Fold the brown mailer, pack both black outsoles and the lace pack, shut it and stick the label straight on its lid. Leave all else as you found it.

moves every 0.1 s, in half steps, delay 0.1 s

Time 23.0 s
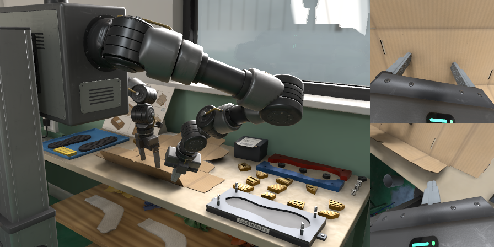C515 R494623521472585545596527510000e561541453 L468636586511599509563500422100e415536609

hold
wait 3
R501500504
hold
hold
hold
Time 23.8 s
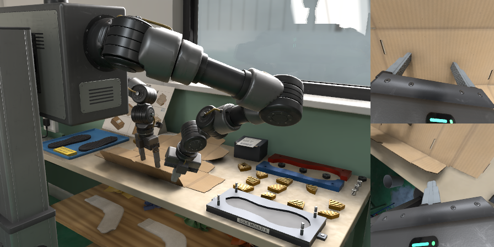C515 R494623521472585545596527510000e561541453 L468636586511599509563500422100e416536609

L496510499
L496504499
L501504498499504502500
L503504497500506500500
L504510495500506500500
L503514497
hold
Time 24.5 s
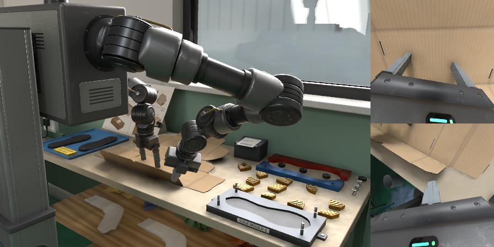C515 R494623521472585545596527510000e561541453 L468635586511599509561500421100e416536609

L501516498
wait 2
L501510498
L501506496
L503504497
R500500500 L504504495500504500500
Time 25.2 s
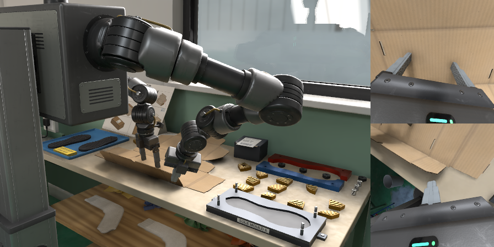C515 R494623521472585545596527510000e561541453 L468636586511599509561500421100e416536609

hold
L503506497
hold
hold
L501510498
L501514498
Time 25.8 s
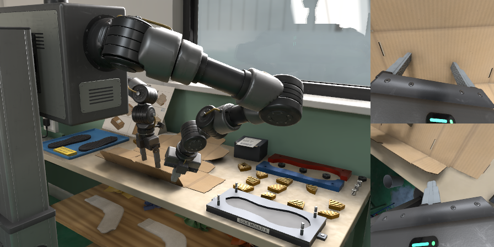C515 R494623521472585545596527510000e561541453 L468636585511599508560500420100e416536609

hold
hold
hold
R498520514
R494538525
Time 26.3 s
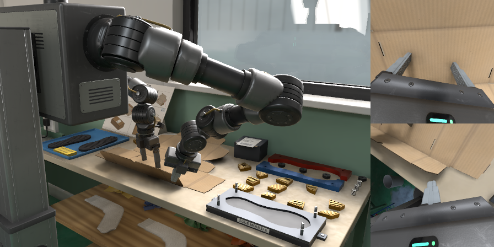C515 R494625522472585545596527510000e561542454 L468636585511599509560500420100e416536609

R492548531
R495540536499500502500
R507510544496506505500
R525476556496512507500e504472541
R527462563495516509500
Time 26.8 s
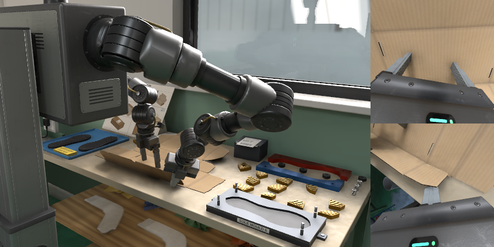C515 R495630532471585545595530506000e559544462 L468636585511599509560500420100e416536609

R520468565493518508500
R503478566493518508500
R488484565493516508500
R471492560495516509500
R457498550495518509500
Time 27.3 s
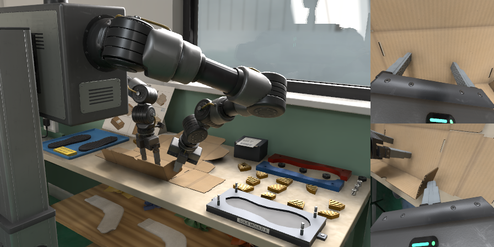C515 R494624547471585545592537490000e556541475 L468636585511599509560500420100e416536609

R448508534495518509500e470518549
R447514521495516509500
R448520507496512507500
R454522498496510505500
R471516497
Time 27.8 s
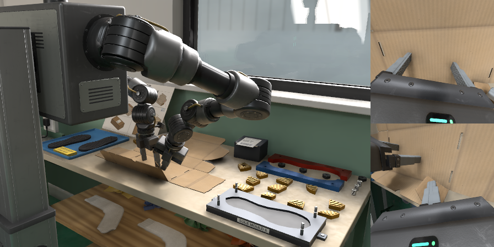C515 R481627552471585545588542477000e549547484 L468636585511599509560500420100e416536608

R494504498499504502500
R528484496497504503500
R559466491494508506510
R583462494491510508508
R593472497488510505519e535446473
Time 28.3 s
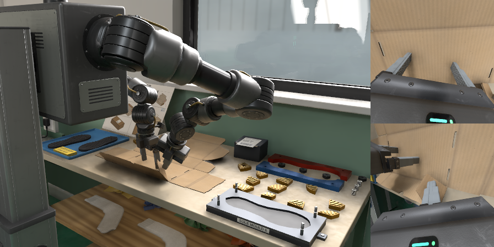C515 R489623550471585543585544470003e553543480 L468636585511599509560500420100e416536608

R600488508486510498500
R602502521485510493529
R596510542481512492500
R585510564480514492535
R572508579478516491500e461470593
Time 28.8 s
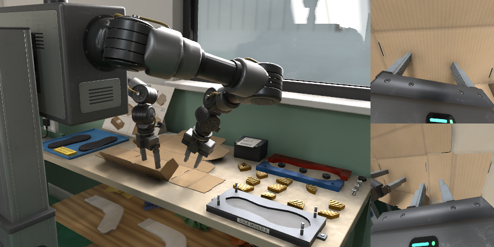C515 R513622557478592534583536456049e555534484 L468636585511599509560500420100e416536609

R564510583476516490515
R552520575480514490500
R540534561485512493500
R526530537491508495500
R515518519
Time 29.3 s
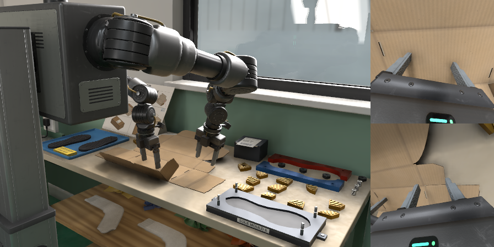C515 R525627574486597521579524443064e541532505 L468636585511599508560500420100e416536608

R506508508
hold
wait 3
R502502501
R503504499
hold
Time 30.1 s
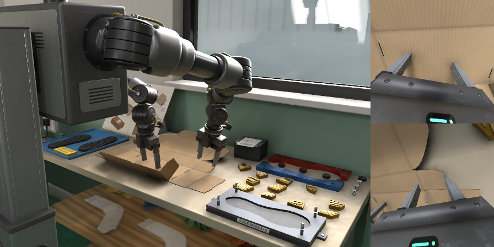C515 R526628575487597521579523443064e540533506 L468636585511599509560500420100e416536608

R502504501
hold
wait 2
R501514503499500497500
R503526505497500497500
R501530504
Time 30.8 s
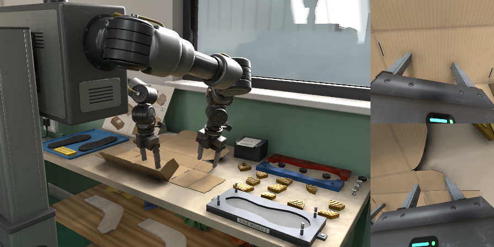C515 R526631575489597520579521442064e539535507 L468636585511599509560500420100e416536609

R501520504
R499514502
R497508503
R494504506
R493500508
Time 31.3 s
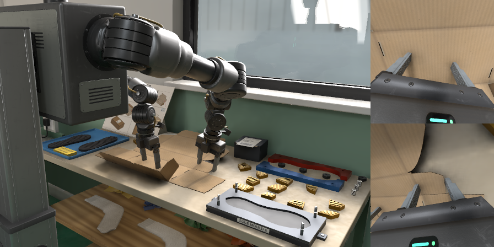C515 R525634575489597520579521442064e536537508 L468636585511599509560500420100e416536608

R493496508
R493490508
R491480510
R488474511
R485466516
